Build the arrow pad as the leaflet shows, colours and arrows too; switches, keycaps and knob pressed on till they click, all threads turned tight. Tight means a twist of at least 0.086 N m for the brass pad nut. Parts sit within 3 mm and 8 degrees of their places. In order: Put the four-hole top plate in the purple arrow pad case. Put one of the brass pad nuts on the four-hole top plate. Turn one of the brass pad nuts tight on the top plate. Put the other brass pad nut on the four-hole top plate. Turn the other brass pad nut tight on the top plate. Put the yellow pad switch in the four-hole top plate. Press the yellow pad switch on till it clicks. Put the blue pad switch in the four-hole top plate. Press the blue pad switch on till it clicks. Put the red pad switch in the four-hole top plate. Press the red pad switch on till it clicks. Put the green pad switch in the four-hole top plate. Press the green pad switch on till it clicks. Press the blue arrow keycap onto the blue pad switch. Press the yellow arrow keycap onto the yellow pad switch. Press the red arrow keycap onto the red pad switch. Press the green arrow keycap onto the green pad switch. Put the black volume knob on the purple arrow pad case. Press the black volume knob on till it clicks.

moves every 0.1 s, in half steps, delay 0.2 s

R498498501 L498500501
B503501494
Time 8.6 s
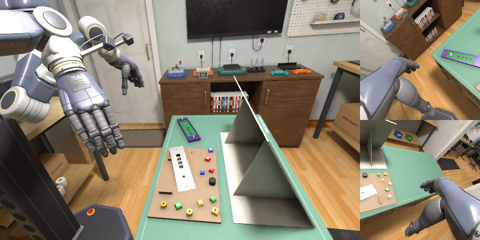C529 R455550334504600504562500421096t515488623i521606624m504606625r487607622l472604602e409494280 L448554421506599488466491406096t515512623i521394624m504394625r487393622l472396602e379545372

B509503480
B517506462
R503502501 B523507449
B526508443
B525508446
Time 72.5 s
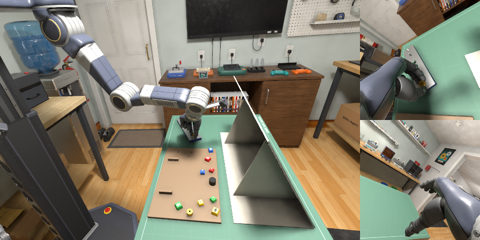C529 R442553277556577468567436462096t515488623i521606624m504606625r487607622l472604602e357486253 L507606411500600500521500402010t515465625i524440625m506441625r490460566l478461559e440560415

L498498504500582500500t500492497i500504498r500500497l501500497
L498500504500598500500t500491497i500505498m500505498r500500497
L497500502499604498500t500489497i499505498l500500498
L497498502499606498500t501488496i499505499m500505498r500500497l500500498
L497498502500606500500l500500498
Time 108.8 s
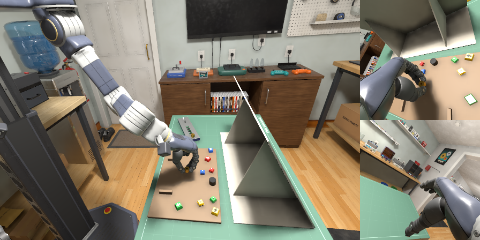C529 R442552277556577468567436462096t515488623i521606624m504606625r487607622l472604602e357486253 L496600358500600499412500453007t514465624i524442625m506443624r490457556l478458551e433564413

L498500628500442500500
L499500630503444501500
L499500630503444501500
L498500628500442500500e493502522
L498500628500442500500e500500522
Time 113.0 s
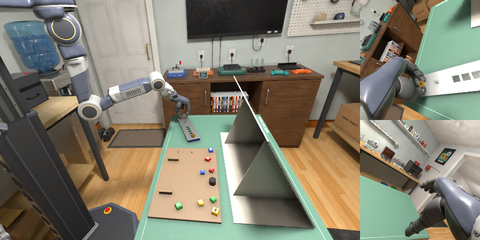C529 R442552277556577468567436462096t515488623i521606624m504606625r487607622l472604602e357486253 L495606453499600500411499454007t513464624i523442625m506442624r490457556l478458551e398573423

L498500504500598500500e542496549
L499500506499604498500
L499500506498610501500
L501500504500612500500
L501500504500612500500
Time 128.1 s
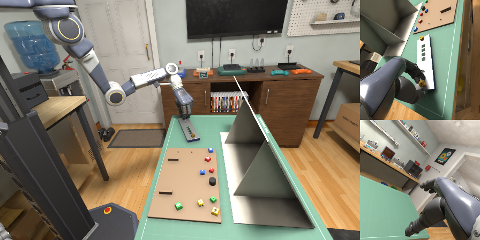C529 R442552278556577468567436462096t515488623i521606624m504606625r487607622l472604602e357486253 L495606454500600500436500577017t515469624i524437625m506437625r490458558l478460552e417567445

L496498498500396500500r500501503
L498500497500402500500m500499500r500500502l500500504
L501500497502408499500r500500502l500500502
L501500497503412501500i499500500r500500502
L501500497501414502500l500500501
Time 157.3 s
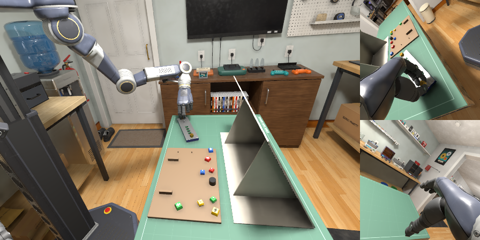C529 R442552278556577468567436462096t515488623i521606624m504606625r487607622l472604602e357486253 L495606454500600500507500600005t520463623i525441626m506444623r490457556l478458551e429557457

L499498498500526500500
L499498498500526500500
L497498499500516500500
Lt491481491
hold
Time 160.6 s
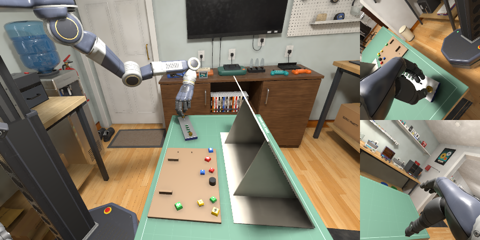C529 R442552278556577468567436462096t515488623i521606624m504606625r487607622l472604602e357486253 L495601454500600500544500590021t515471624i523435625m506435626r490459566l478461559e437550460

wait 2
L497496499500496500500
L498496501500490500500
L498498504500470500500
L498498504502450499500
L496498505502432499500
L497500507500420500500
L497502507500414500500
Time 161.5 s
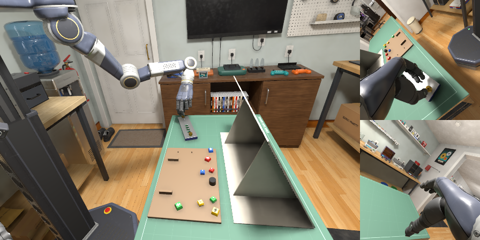C529 R442552278556577468567436462096t515488623i521606624m504606625r487607622l472604602e357486253 L495601455500600500523500597021t515471624i523435625m506435626r490459566l478461559e433553459

L497502507500414500500
L497500507500418500500
L497500507500424500500
L499500506500442500500
L499500503502462499500
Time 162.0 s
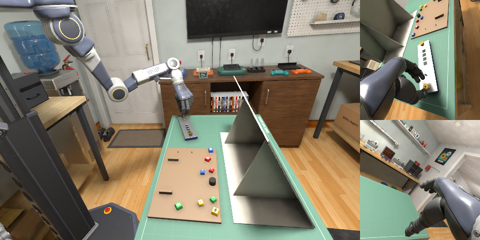C529 R442552278556577468567436462096t515488623i521606624m504606625r487607622l472604602e357486253 L495601457500600500448500585021t515471624i523435625m506435626r490459566l478461559e417565449

L498500501502482499500
hold
hold
hold
L497504499
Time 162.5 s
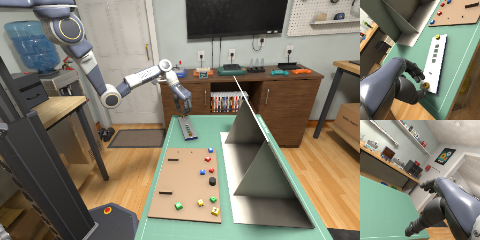C529 R442552278556577468567436462096t515488623i521606624m504606625r487607622l472604602e357486253 L495601457500600501424500564021t515471624i523435625m506435626r490459566l478461560e412569442

L497510499
L497516499
L498520501
L498518501
L497512499499500498500
hold
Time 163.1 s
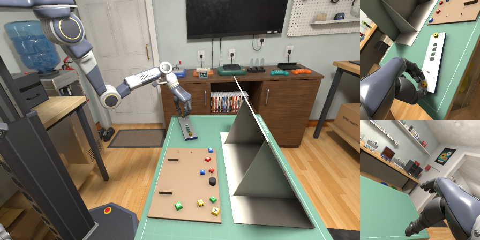C529 R442552278556577468567436462096t515488623i521606624m504606625r487607622l472604602e357486253 L494605457500600501424499565021t515471624i523435625m506435626r490459566l478461559e411569442

L498500501
hold
hold
Lt500496500i500503500m500505500
Lt500495500i500504500
Li500504500m500506500
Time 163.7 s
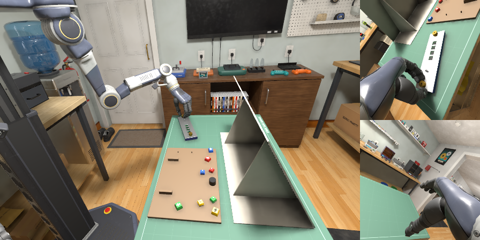C529 R442552278556577468567436462096t515488623i521606624m504606625r487607622l472604602e357486253 L494606457500600500424500565020t515471624i523435625m506435626r490459566l478461559e411569441

Lt500496500i500504500m500505499
Lt500498500m500501499
Lt501495498i500502499m500504498
Lt501488496i499505498m500507497r500500497l501500497
Lt502484494i499507497m499509496
L497498499500502500500r500500497
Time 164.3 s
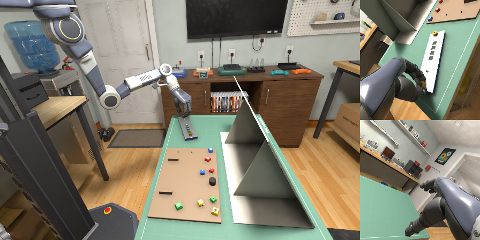C529 R442553278556577468567436462096t515488623i521606624m504606625r487607622l472604602e357486253 L494606457500600500424500565009t515465624i524440625m506441625r490459566l478461559e411569441

L497498499500516500500i499508498r500500497l501500498e506494520
L500498500500534500500m500508497l501499498
L500498500500554500500t501485495r500500497l500500498
L500498500500572500500i498508497r500499497l500500498
L498498501498582501500
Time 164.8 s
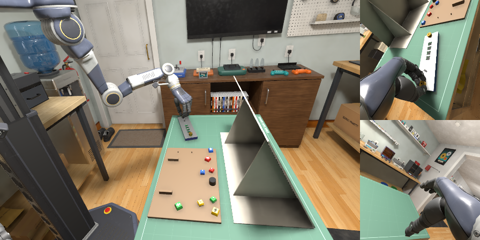C529 R442552278556577468567436462096t515488623i521606624m504606625r487607622l472604602e357486253 L494606457500600500436500577007t517463623i524441625m505443625r490459561l479460555e413568445

L498498501500580500500t496485494m500504498r500499497l500499498
L498498501500564500500
L497498499500544500500t497487495i498512496m501501500r500499498l500499498
L499498498500522500500
Lt497487495i497514495m501501499r500499499l500499499
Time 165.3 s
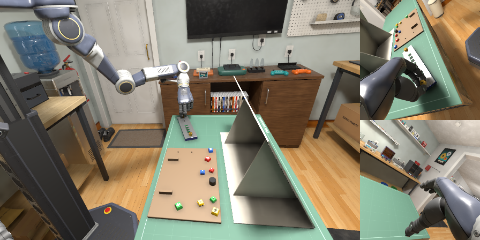C529 R442552278556577468567436462096t515488623i521606624m504606625r487607622l472604602e357486253 L495606458500600500498500600004t517462623i524438626m505447624r490458557l478459552e427557457

L497496499t497484494m500502499
Lt497482493i497515494
L497498499500502500500t497481492i497516494m500502499
L497498499500512500500t497482493
L497498499502520499500t497483493
L499498498502524499500t496483493i497515494m500501499
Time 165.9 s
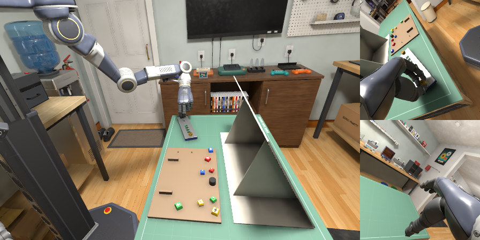C529 R442552278556577468567436462096t515488623i521606624m504606625r487607622l472604602e357486253 L495606458500600500505500600004t517462623i525439626m506447624r490457556l478458551e430556458

L498496501500524500500t500485494
L498496501500516500500t503494498i497511496m500496502
Lt506494498i497512496m500501499
Li498506498m500502499
Lt507492498i499507498m500503498
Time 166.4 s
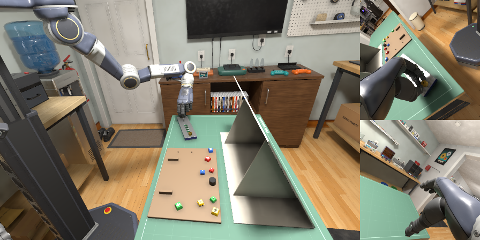C529 R442553278556577468567436462096t515488623i521606624m504606625r487607622l472604602e357486253 L495606457500600500523500597001t509458622i524440625m506446624r490457556l478458551e434552459

Lt507489496i498508497m500504498
Lt507485494i498511496m500506497
L497494502m500505497
L496488501i498512496m499506497
L497482499m499506498
L498480501t505490497i498508498m499506498
L499480503t503492497
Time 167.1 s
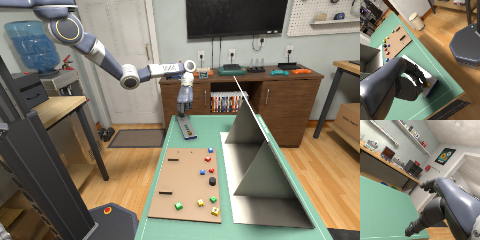C529 R442552278556577468567436462096t515488623i521606624m504606625r487607622l472604602e357486253 L495605457500600500523500597000t512455621i523446623m506446623r490457556l478458551e434552459

L498486501t503492497
Lt501509504i501496502m501497502r500502507l501502506
hold
L497498499
Lr500500502
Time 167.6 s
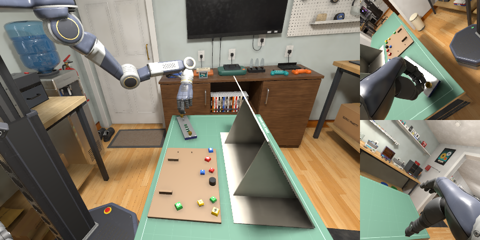C529 R442552278556577468567436462096t515488623i521606624m504606625r487607622l472604602e357486253 L495601458500600500523500597000t514458623i523445625m506446625r490459560l479460554e434552460

Lt500501500m500499500r500500502l500500502
Lr500500502
Lr500500502l500500502
Lr500500502
hold
Ll500501501
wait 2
Lt500501500i500498500m500501499
Lt500512502i500486503m499507492
Lt499529503i498469503m499516475
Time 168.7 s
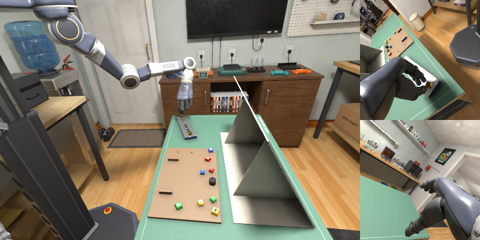C529 R442552278556577468567436462096t515488623i521606624m504606625r487607622l472604602e357486253 L495601458500600500523500597005t515463624i523443626m506443626r490460566l478461560e434552460

Lt500538500i495461499m499513460
Lt500536496i492467495m501504461
Lt501523495m501499478
hold
Lm500499497
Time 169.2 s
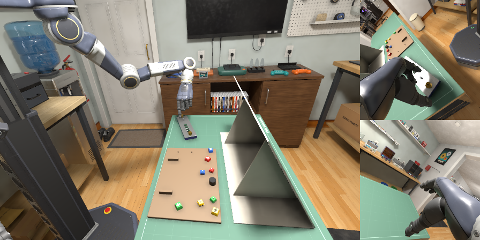C529 R442552278556577468567436462096t515488623i521606624m504606625r487607622l472604602e357486253 L495601458500600500523500597054t514501626i519404627m505459584r490460566l478461560e434552460

Lt500501500
hold
hold
hold
hold
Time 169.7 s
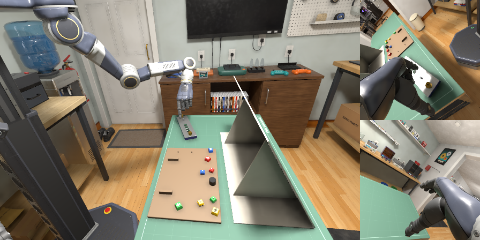C529 R442552278556577468567436462096t515488623i521606624m504606625r487607622l472604602e357486253 L495601458500600500523500597071t515512623i515396624m506457575r490460566l478461560e434552460

hold
L500494488500498500500t500495501i500502500
L500492471500496500500t500486501i500510501
L502492441499492498500t500485501i500512501
L505492410499488498500t500488500i500510500
L507494387500486500500t500488500i500510500
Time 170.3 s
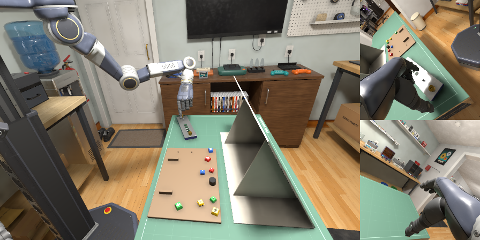C529 R442552278556577468567436462096t515488623i521606624m504606625r487607622l472604602e357486253 L495600453500600500521500598057t515502624i515404626m506457575r490460566l478461560e433553458

L507498376500484500500t500487500i500511500
L507500373500482500500t500487500i500510500
L507498373500482500500t500489500i500510500
L507498373497482499500t500491500i500512500
L507500373497482499500t500492500i500513500
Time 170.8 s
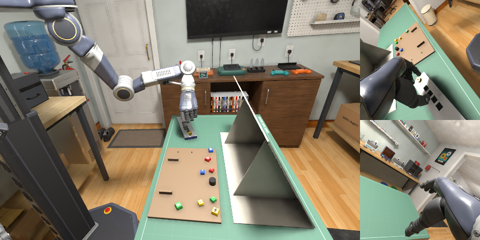C529 R442553277556577468567436462096t515488623i521606624m504606625r487607622l472604602e357486253 L498600421500600501506499600030t515483624i515420626m506457575r490460566l478461560e430561446

L507500373499482498500t500501500i500503500e503506469
L507498373499482498500t500495499i500507498m500500499r500500499l501499499
L508498375499482498500t500498500i499504500m500500499r499500500l501500500
L508500375499482498500t500496500m501500500
L510500374499482498500t500499500i499500500m500500501
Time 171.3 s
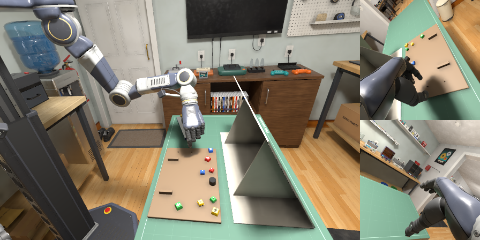C529 R442552277556577468567436462096t515488623i521606624m504606625r487607622l472604602e357486253 L501600386500600500489500599015t515475624i516434625m506457574r490460566l479461560e430564436

L510500374499484498500t500491498i501509497m500500499r500500499l500500498
L508500375499484498500t500498500i500500499m499500500r501500500l500500499
L510500376499482498500i500498501
L509500386499482498500m500500501l500500501
L507502402499486498500
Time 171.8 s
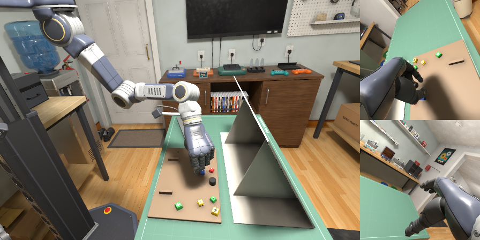C529 R442553277556577468567436462096t515488623i521606624m504606625r487607622l472604602e357486253 L503600351499600500473499596007t515469624i515438624m506457574r490460566l479461559e438561424

L506506433499490498500
L504506466
L502502489
hold
hold
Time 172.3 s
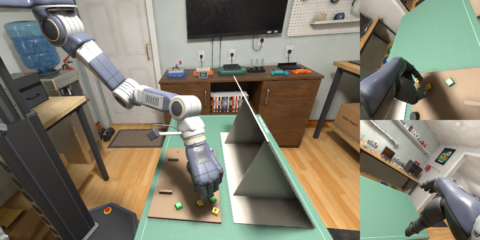C529 R442553277556577468567436462096t515488623i521606624m504606625r487607622l472604602e357486253 L505601331499600500465500594010t515471624i515435626m506457574r490460566l479461560e445556413

hold
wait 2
L501500504
L500500507
hold
hold
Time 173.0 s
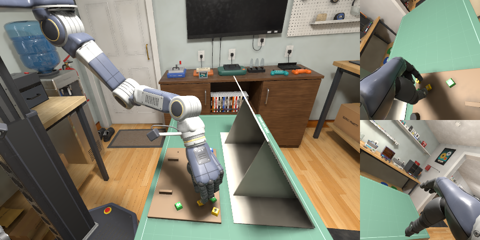C529 R442553277556577468567436462096t515488623i521606624m504606625r487607622l472604602e357486253 L505601331500600500465500594010t515471624i515435626m506457574r490460566l479461560e445556412

hold
L498508501
L498518501
L498528501
L498532501
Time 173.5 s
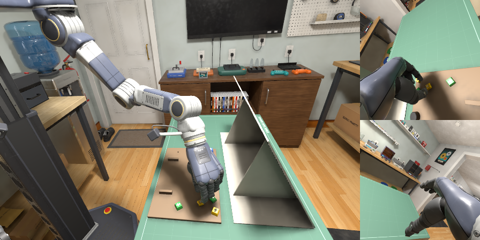C529 R442553277556577468567436462096t515488623i521606624m504606625r487607622l472604602e357486253 L505602332500600500464500593010t515471624i515435626m506457574r490460566l479461560e444556412

L498526501
L498514501
L498506501
hold
hold
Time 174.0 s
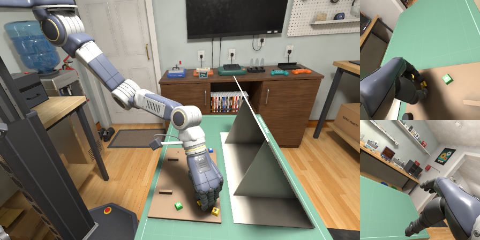C529 R442553277556577468567436462096t515488623i521606624m504606625r487607622l472604602e357486253 L505609332500600500465500593010t515471624i515435626m506457574r490460566l479461560e444557412

Lt500496500i500505500
Lt500495500i500506500
Lt500495500i501507500
Lt500496500i501507499
Lt500496500
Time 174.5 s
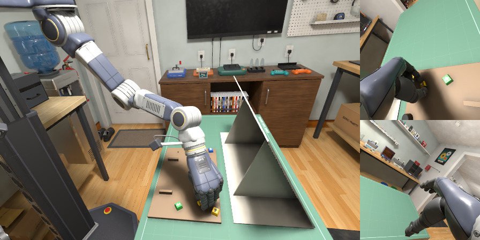C529 R442553277556577468567436462096t515488623i521606624m504606625r487607622l472604602e357486253 L505609331500600500464500593005t515467624i515437626m506457574r490460566l479461560e444557412

Lt500497499i501507498m500500499r500500499l500500499
Lt501493498i502510497m500500497r500500497l501500497
hold
Lt500492498i501510497m500500497r500500497l501499497
Lm500500497r500500497l500500497
L498500504m500500497l500500498
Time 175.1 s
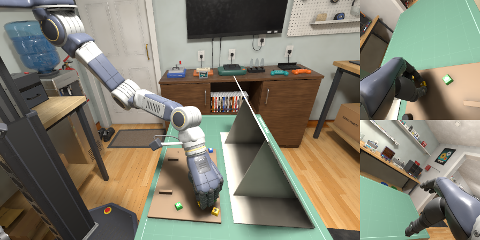C529 R442553277556577468567436462096t515488623i521606624m504606625r487607622l472604602e357486253 L505609331500600500464500593002t515465624i516440626m506457572r491460564l479461557e444557412

L499496506t501493498m500500497r499500497l500500498
L499490506
L499476506500498500500m500500497r500499498l500499498
L498464508500496500500e508498512
L497464531500488500500e495508525
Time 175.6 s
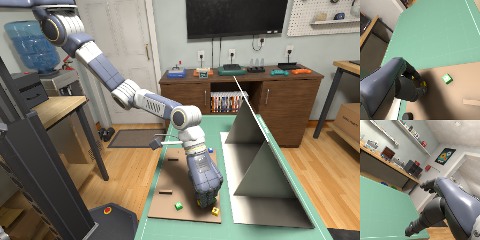C529 R442553277556577468567436462096t515488623i521606624m504606625r487607622l472604602e357486253 L505608332500600500464500593002t515466625i516441626m506456568r490460560l479461554e444557412

L496470560500478500500m500499498r499499499l500499499
L492482589500468500500
L492492611500460500500
L491498621500456500500
L490500624500454500500
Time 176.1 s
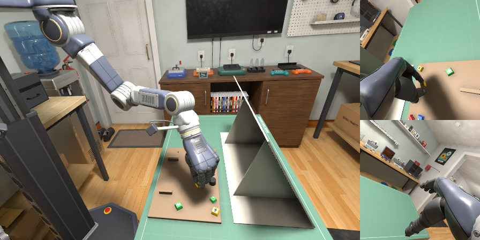C529 R442553277556577468567436462096t515488623i521606624m504606625r487607622l472604602e357486253 L504601344500600500450500587003t515466625i516442626m506455565r490458558l478459552e437562420

L490500624501454502500
L490500624503454501500
L490502624503454501500
L490502624501454502500
L490500624501454502500
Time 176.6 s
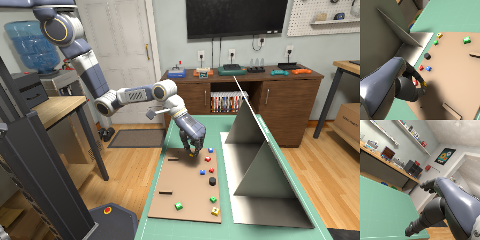C529 R442552277556577468567436462096t515488623i521606624m504606625r487607622l472604602e357486253 L502600377500600500418501558003t515466625i516442626m507455564r490458558l478459552e415571427

L492500625503454501500
L492500625502454499500
L490500624500454500500
L491502621501454502500
L491504614501458502500
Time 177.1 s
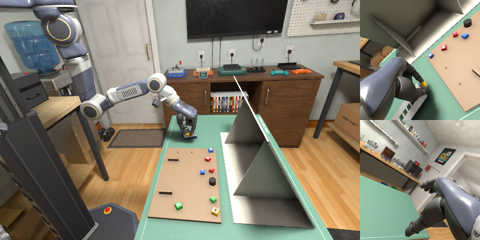C529 R442553277556577468567436462096t515488623i521606624m504606625r487607622l472604602e357486253 L500600410500600500402500517003t515466625i516442626m507455564r490458558l478459552e401573424

L493510591502466499500
L494518564502476499500
L496518534500488500500t502492497i501508498r500499499
L496514512
L499508503503498501500
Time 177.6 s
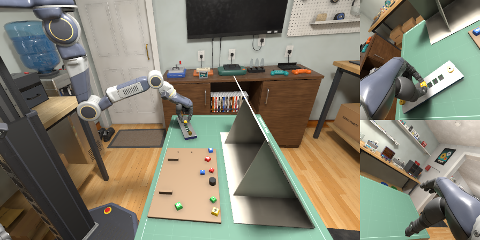C529 R442552278556577468567436462096t515488623i521606624m504606625r487607622l472604602e357486253 L498603437500600500401500483003t515466625i516442626m507455564r490458558l478459552e398573423

hold
L500498500500500500500
hold
hold
L497502502499502496500
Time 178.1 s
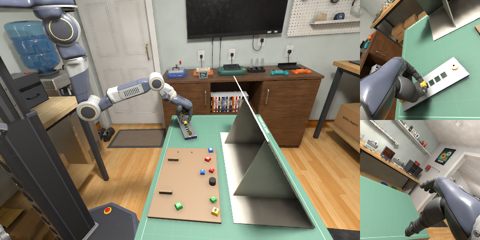C529 R442553277556577468567436462096t515488623i521606624m504606625r487607622l472604602e357486253 L498605438500600500402500480003t516466624i516441626m507455564r490457557l478459552e398573423

L495506503502502492500
L495508503502500492500
L497508502501500494500
L498506501
L498506501499502498500
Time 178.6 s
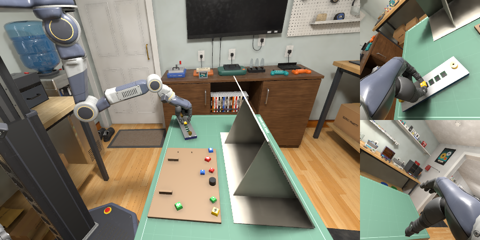C529 R442553277556577468567436462096t515488623i521606624m504606625r487607622l472604602e357486253 L497606439504600501402504481003t516466624i516441626m507455564r490457557l478459552e395573421

hold
L498502501
Lt499492498
hold
hold
